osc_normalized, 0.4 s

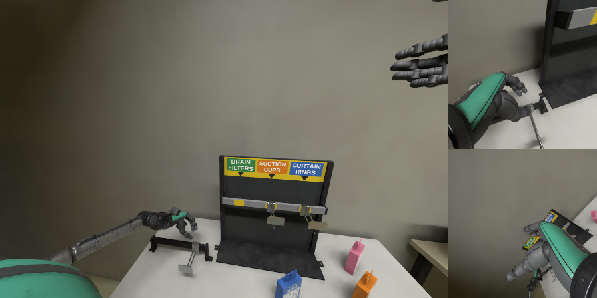R 407 -59 785, 14 99 0, 94 -14 -30, 96, tips 15 -12 123, 21 106 124, 4 106 125, -13 107 122, -28 104 102. L 473 442 152, 22 -46 -86, -93 -37 -4, 31, tips 15 -24 124, 24 -70 126, 6 -70 126, -10 -40 66, -21 -39 60. Base. Head 30 16. Camera 84 47 696, 83 48 -28, 50 -86 0

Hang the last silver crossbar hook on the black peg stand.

[0.000, 0.000, 0.000, 0.000, 0.000, 0.000, -1.00, 0.000, 0.000, 0.000, 0.000, 0.000, 0.000, 0.000, 0.000, 0.000, 0.000, 0.000, 0.000, 0.000, 0.000, 0.000, -0.004, 0.087, -0.192, -0.001, 0.013, -0.026, 0.36, 0.000, 0.000, 0.000, 0.000, 0.000, 0.000, 0.000, 0.000, 0.000, 0.000, 0.000, 0.000, 0.000, 0.000, 0.000, 0.000, 0.000, 0.000, 0.000, 0.000]
